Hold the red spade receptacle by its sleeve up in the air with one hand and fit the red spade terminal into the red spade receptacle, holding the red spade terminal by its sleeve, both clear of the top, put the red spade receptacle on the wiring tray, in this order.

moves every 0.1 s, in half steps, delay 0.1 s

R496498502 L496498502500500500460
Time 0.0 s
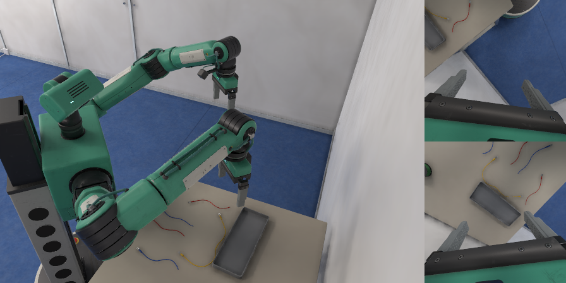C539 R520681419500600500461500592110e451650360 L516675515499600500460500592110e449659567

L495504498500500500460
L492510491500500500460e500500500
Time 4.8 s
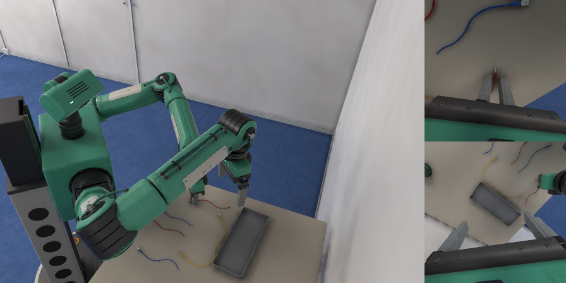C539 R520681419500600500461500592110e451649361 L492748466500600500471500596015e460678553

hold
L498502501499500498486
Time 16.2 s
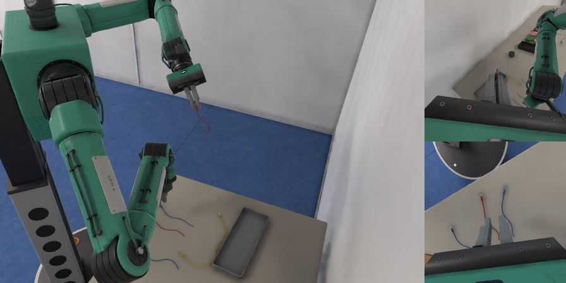C539 R465730447500600500564500577015e457669355 L494646467533546418407532480005e450612601

R491506499
R484516498
R476532495
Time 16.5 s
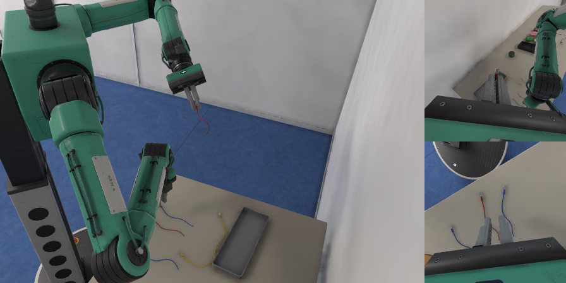C539 R464730447500600500564500577015e457669355 L494646467533546418407532480005e450612601

R469546494
R465552493500502500500
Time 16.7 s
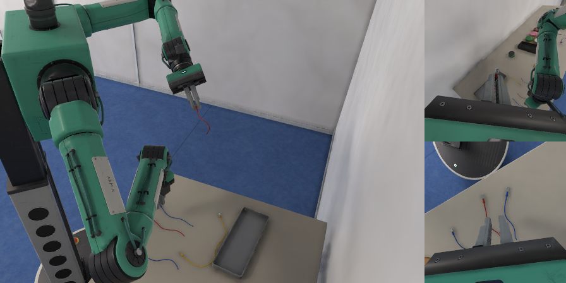C539 R462733447500600500564500577015e455670355 L494646467533546418407532480005e450612601

R465550493
R473538494
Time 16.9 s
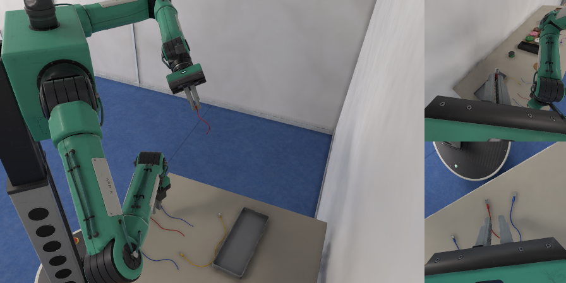C539 R459739446500600500564500577015e453672355 L494646467533546418407532480005e450612601

R484524498 L496500502
R491512499
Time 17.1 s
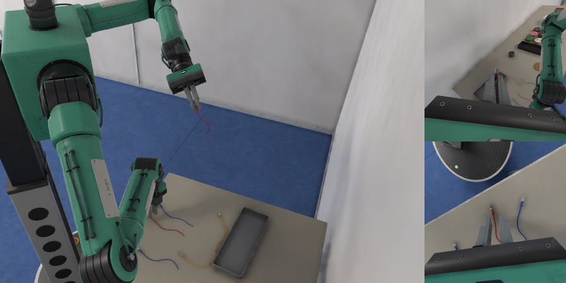C539 R456744445500600500564500576015e450673354 L494646467533546418407532480005e450612601

hold
hold
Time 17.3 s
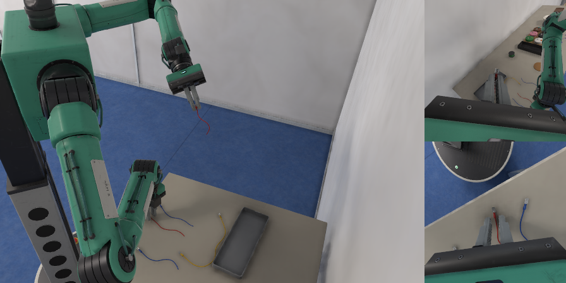C539 R455745445500600500564500576015e450673354 L494646467533546418407532480005e450612601

hold
R496502502
R498508501e506504504
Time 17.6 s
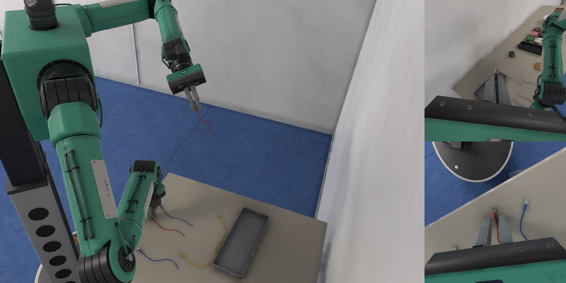C539 R455745445500600500564500576015e450673354 L494646467533546418407532480005e450612601

R498512501500498500500e506504504
R501512502e503504503
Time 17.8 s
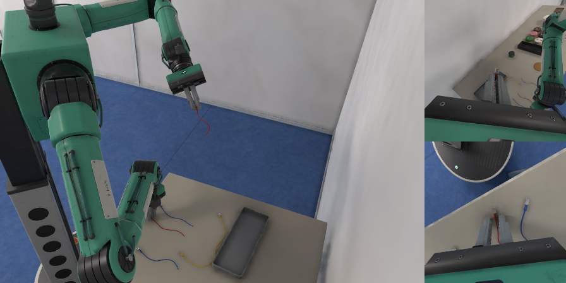C539 R455746445500600500564500577015e450674354 L494646467533546418407532480005e450612601

R499508503
hold
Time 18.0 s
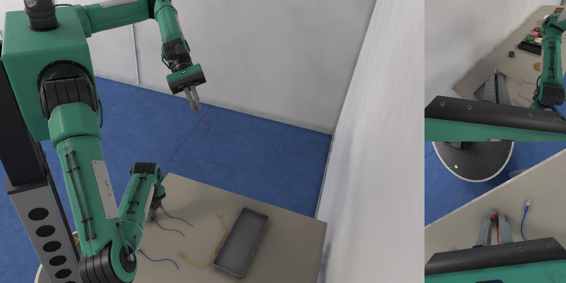C539 R455748445500600500564500577015e450674355 L494646467533546418407532480005e449612601

R496502502500500500485
L496498502
